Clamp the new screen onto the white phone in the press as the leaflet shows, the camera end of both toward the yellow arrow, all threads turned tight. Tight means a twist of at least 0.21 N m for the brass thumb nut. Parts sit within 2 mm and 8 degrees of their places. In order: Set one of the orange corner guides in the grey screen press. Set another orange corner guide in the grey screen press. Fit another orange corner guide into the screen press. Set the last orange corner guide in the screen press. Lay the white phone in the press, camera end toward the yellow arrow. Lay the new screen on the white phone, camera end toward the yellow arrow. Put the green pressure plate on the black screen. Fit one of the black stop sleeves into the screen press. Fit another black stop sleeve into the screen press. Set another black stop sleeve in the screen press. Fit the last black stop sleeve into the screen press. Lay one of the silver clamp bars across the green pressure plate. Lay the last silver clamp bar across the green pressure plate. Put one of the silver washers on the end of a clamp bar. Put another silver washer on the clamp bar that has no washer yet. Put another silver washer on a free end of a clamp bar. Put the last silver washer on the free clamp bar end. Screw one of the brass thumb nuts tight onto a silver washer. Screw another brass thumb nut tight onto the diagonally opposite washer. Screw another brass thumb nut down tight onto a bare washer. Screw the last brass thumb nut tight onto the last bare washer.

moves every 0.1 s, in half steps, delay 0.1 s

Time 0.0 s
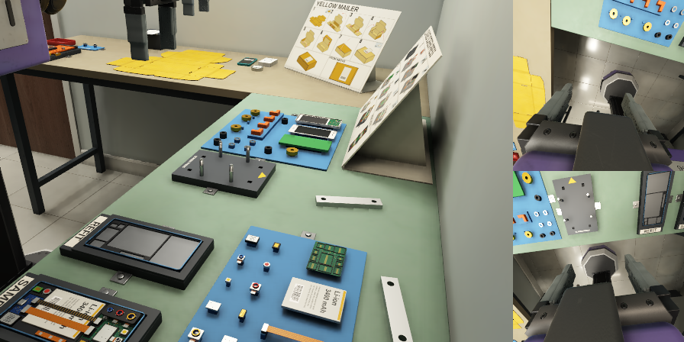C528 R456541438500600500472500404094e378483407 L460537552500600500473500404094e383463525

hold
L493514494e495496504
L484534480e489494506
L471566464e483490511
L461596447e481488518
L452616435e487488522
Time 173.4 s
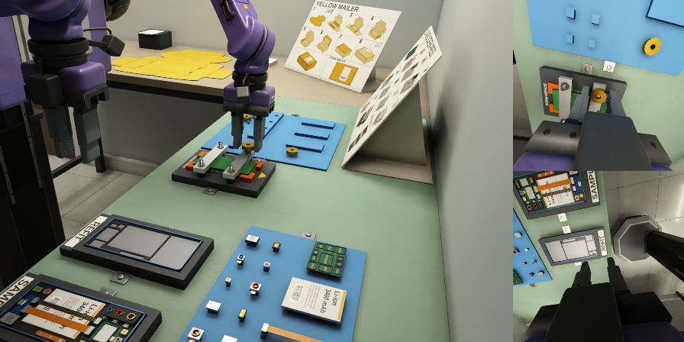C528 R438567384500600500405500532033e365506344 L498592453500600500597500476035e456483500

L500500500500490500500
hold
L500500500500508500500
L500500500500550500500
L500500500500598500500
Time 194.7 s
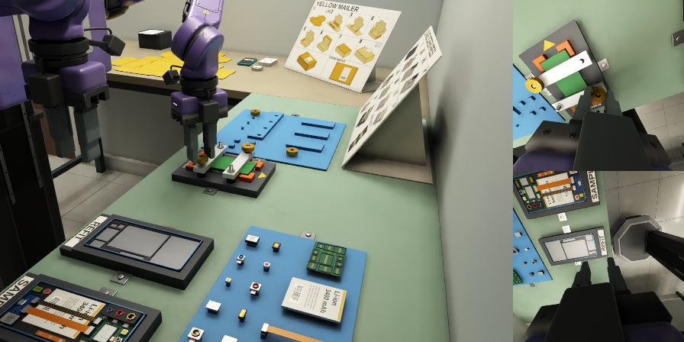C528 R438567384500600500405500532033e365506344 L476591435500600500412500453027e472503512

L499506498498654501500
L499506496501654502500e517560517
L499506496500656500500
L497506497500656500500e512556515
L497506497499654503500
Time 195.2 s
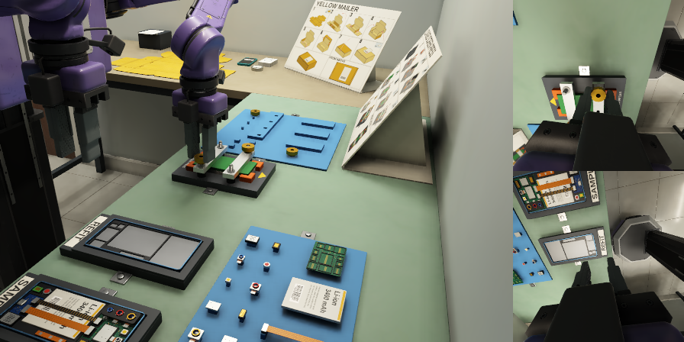C528 R438567384500600500405500532033e365506344 L476591435500600501419500559027e476514516

L497506497501654502500e507552508
L497506499501654502500e506556511
L497506499501654502500
L497506499501654502500e502550506
L497506499500654500500
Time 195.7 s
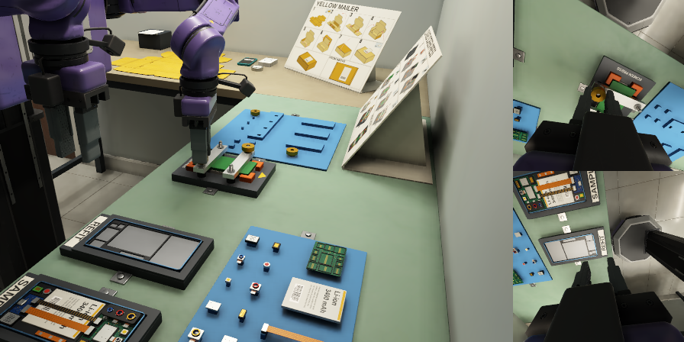C528 R438567384500600500405500532033e365506344 L476591435500600500518500598027e478524518

L497506499500656500500e499552503
L497506499500656500500
L497506499501654502500e496552506
L498506501501654502500
L498506501501654502500e494548500
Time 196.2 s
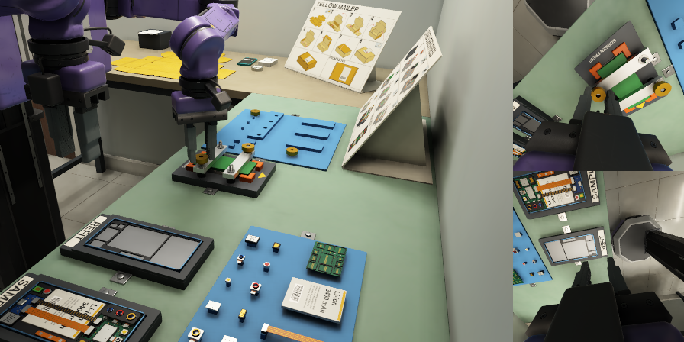C528 R438567384500600500405500532033e365506344 L476591435501600500596499527027e478533519

L498506501500646500500e491554499
L500506500500606500500
hold
hold
hold
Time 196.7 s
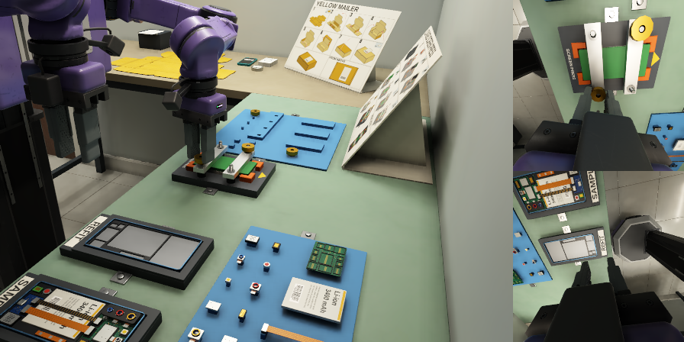C528 R438567384500600500405500532033e365506344 L476591435501600500582499442027e477541519

L500506500501502502500
hold
hold
hold
L500506500500500500510
L500506500500500500508
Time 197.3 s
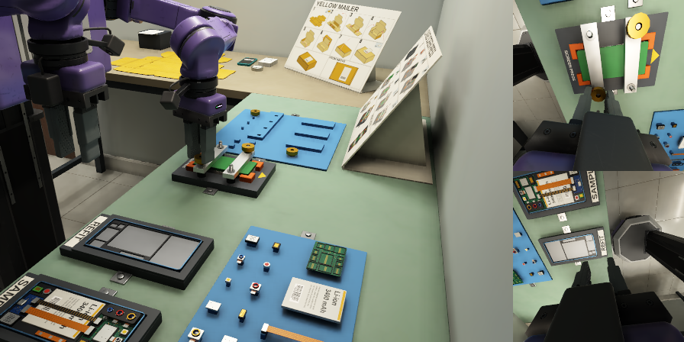C528 R438567384500600500405500532033e365506344 L476591435500600500580500440027e476541519

hold
hold
L498498501500474500500
L498498501500426500500e503484503
L500500500500384500500
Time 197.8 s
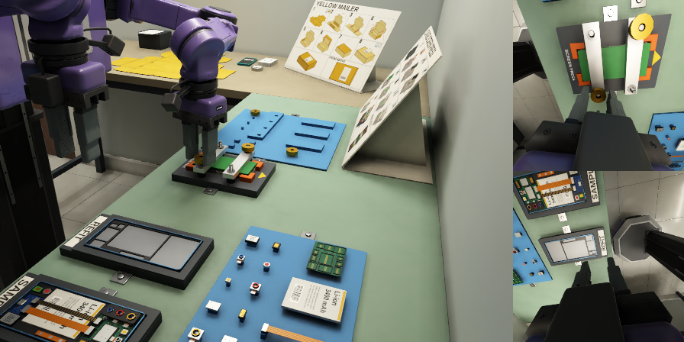C528 R438567384500600500405500532033e365506344 L476592435500600500584500446035e476542519

L500500500500360500500e506466498
L500500500500352500500
L500500500500350500500e504464500
L500500500500350500500
L500500500500350500500e503462501
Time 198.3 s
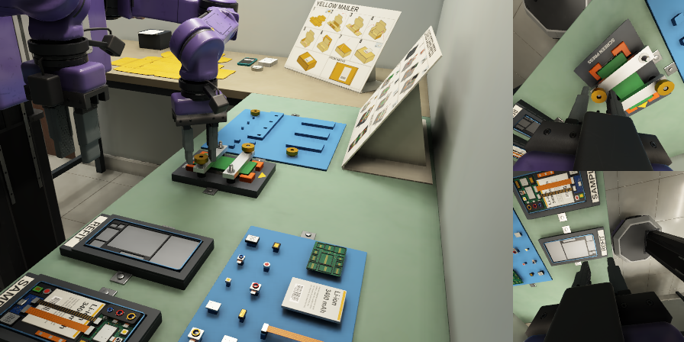C528 R438567384500600500405500532033e365506344 L476592435500600500590500543035e478534519

L500498500500348500500
L500498500498348501500e500460496
L500498500500350500500
L500500500500350500500e498460494
L500500500500350500500
